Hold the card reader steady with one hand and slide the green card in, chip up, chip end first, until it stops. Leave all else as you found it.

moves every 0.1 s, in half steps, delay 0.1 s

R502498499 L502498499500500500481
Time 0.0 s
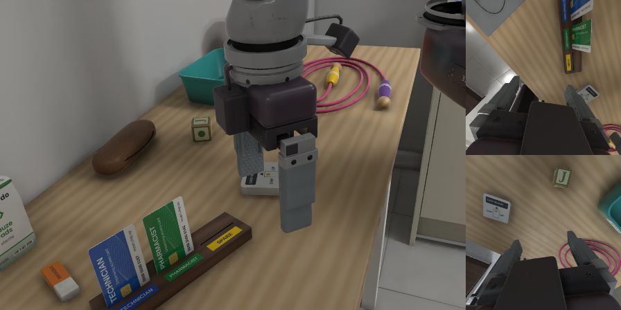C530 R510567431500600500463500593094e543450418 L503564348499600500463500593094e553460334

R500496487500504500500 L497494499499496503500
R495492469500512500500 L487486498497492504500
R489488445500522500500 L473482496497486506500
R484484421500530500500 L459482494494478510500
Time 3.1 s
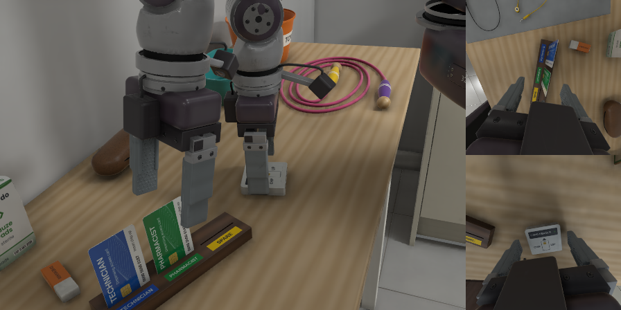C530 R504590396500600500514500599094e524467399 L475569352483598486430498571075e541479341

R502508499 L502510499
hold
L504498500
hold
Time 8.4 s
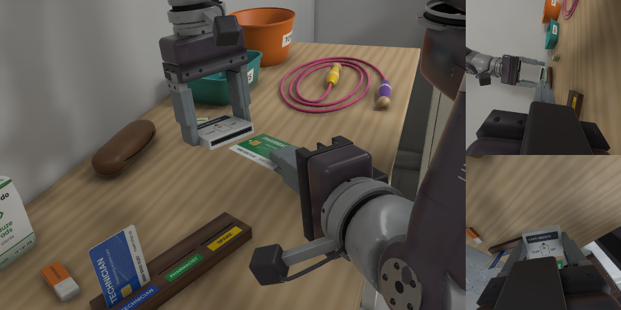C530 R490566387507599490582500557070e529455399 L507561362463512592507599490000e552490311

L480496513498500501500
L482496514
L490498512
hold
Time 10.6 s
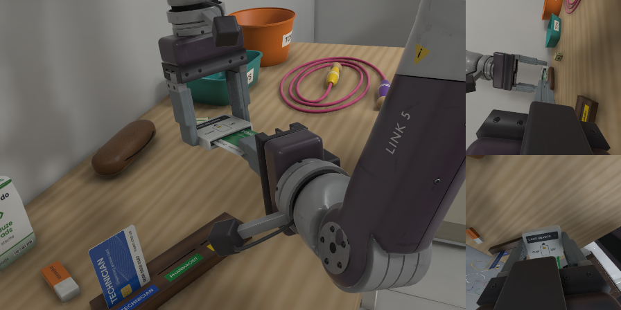C530 R490566387507599490582500557070e529455399 L498562373463512592507599489000e548493319

L490500516
L491500514
L494500510
L497500508
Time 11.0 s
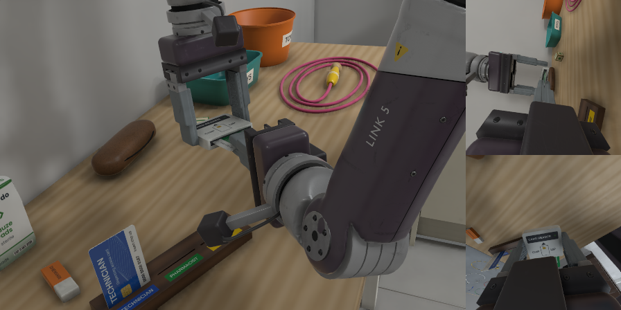C530 R489566387507599490582500557070e529455399 L495562376463512592507599489000e547494321

hold
L500498504
L499498503498500501500
hold
L500498504500500500500
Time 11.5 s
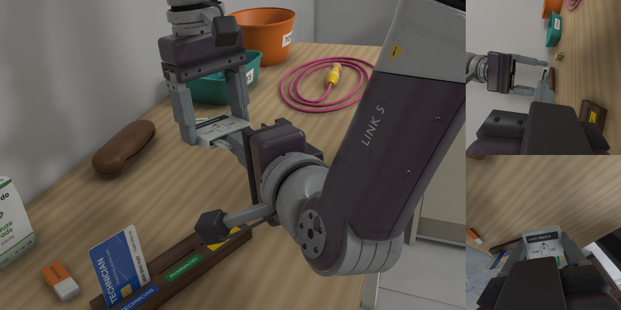C530 R489566387507599490582500557070e529455399 L495562376463513592506599489000e547494321

L500498504500500500538
hold
hold
hold
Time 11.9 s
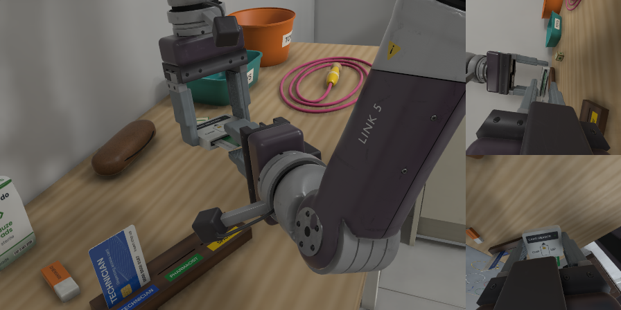C530 R490566387507599490582500557070e529455399 L494562377464513592506599489038e547494321

L506498495
L517494480
R504498500 L528490463
R511504503501488502500 L532484454
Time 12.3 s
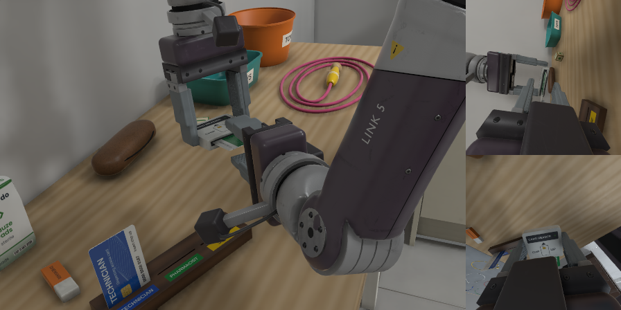C530 R490566387507599490582500557070e529455399 L496561375463513592506599489038e549492319

R519514510503474505500 L530476458
R530524518505460506500 L525470469
R538534525506448508500 L517468480
R541542526506444508500 L509478491
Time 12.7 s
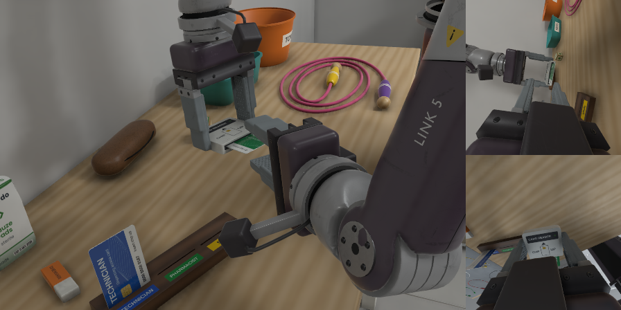C530 R494570390506600494567501574070e530456399 L502557367463513592506599489038e552486314

R540548524505444506500
R536556522505446506500
R532564517505448506500
R523560510503460505500
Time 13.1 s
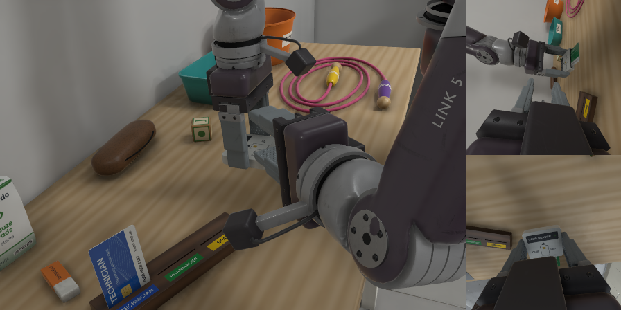C530 R502582395502600499532500595070e527462399 L502555366463513592506599489038e552485314

R516550505502472504500
R508532503502486504500
R504518500
R503508501
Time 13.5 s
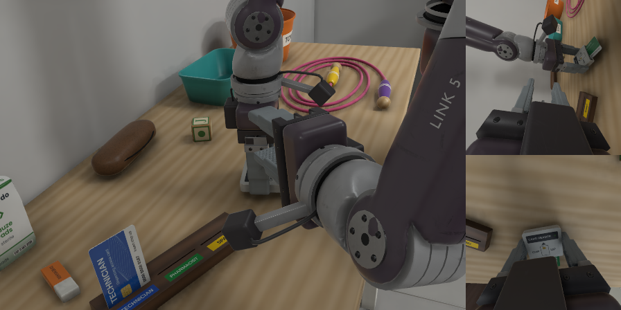C530 R504592396500600500514500599070e523467399 L502555366463513592506599489038e552485314

hold
hold
R502498499500500500524
hold
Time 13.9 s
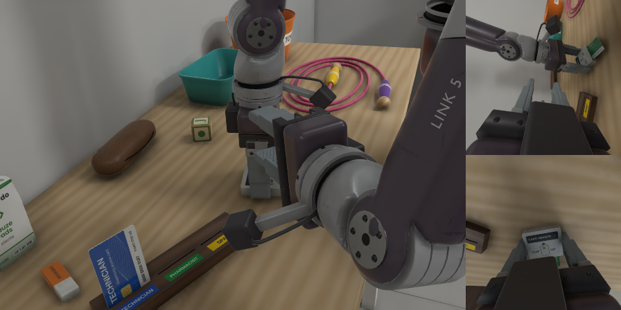C530 R504592396500600500514500599070e523468399 L502555366463513592506599489038e552485314

hold
hold
R503488501
R503472501
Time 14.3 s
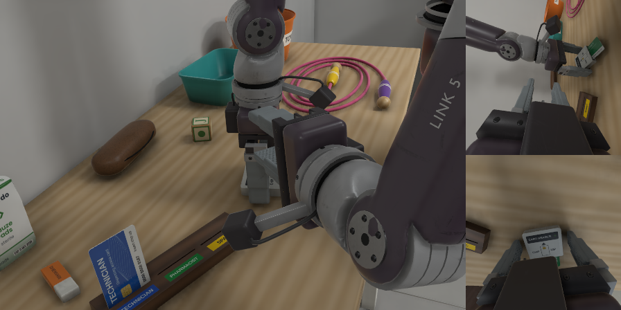C530 R504592396500600500514500599094e523467399 L502555366463513592506599489038e552485314

R502452499
R502430499
R502428499
R502442499
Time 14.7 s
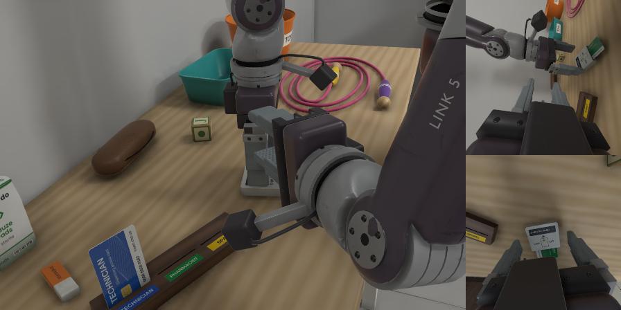C530 R504581396500600500514500599094e531457400 L502555366464513592506599489038e552485314

R502466499
hold
R502496499
hold
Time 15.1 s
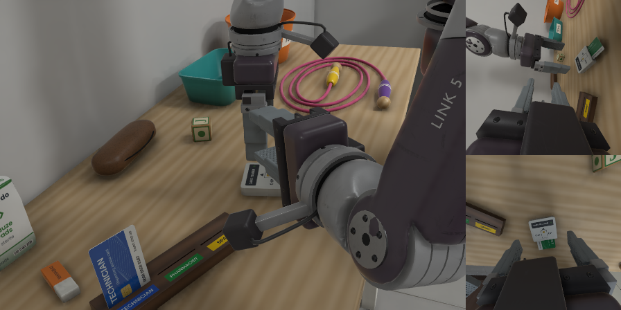C530 R504575396500600500514500599094e534455400 L502555366463513592506599489038e552485314

hold
hold
hold
hold
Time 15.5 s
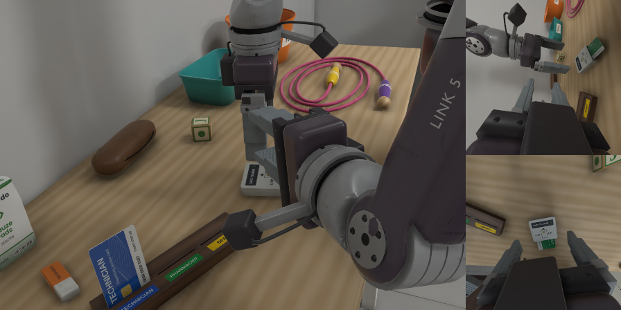C530 R504575396500600500514500599094e534455400 L502555366463513592506599489038e552485314

hold
hold
R503498501
hold
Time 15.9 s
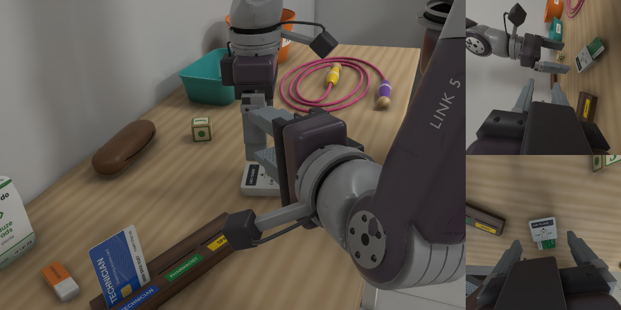C530 R504575396500600500514500599094e534455400 L502555366463513592506599489038e552485314

hold
hold
hold
hold
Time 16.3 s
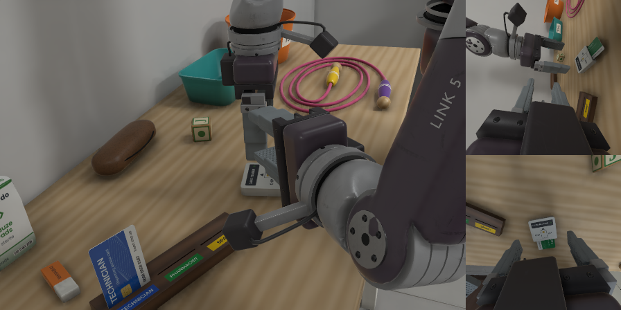C530 R504575396500600500514500599094e534455400 L502555366463513592506599489038e552485314

hold
hold
hold
hold
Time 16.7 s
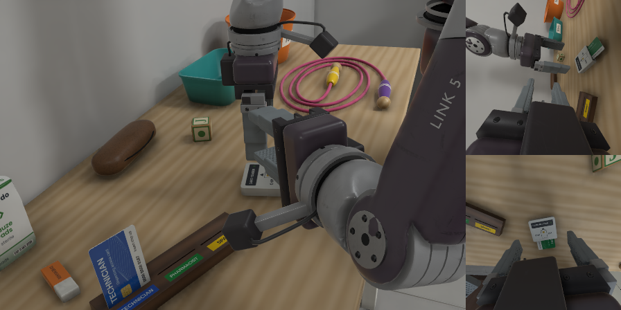C530 R504575396500600500514500599094e534455400 L502555366463513592506599489038e552485314

done
